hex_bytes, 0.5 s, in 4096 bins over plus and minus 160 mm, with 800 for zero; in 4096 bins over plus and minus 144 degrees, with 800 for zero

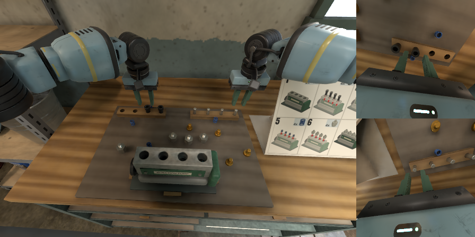R 230 372 418, 0 100 0, -100 0 4, 26. L -127 386 435, 1 100 -1, -100 1 4, 38. Base. Head 3 48. Camera 472, 0 74 67, 100 0 0

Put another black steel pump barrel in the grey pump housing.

800800800800800800C3B7FF7FB905800800800A7C800800800800800
